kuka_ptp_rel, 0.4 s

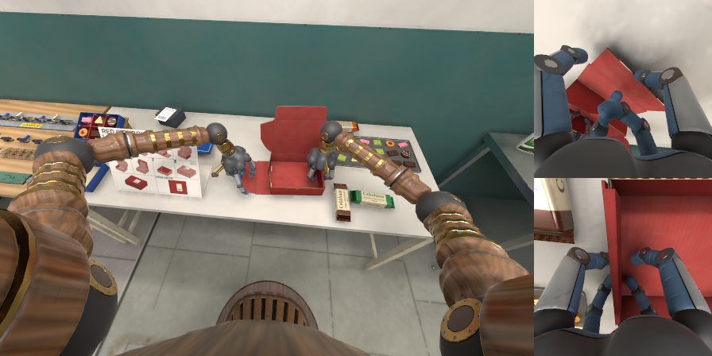R joints 41 55 -87 86 54 -90 -5, 713 -191 870, 1 -1 -100, 66 75 0, 42, tips 0 -32 179, 31 0 178, -10 30 178, -32 0 179. L joints 49 75 -110 98 83 -57 -36, 657 152 896, 2 -33 -94, -7 94 -33, 36, tips 0 41 182, 89 0 179, 0 -15 179, 26 0 114. Torso joints 449. Base. Head 5 55. Camera 106 9 1682, 57 5 -82, 9 -100 0

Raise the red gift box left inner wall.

R: PTP_REL {A1 -0.04, A2 0.00, A3 0.02, A4 -0.13, A5 0.03, A6 0.06, A7 -0.08}
R: GRIP(51.2)
R: SET_index({index_x 0.4, index_y -1.0, index_z 1.0})
R: SET_middle({middle_x 5.9, middle_y 1.3, middle_z 0.0})
L: PTP_REL {A1 -2.66, A2 2.16, A3 2.01, A4 1.83, A5 0.86, A6 -1.27, A7 4.12}
L: GRIP(28.1)
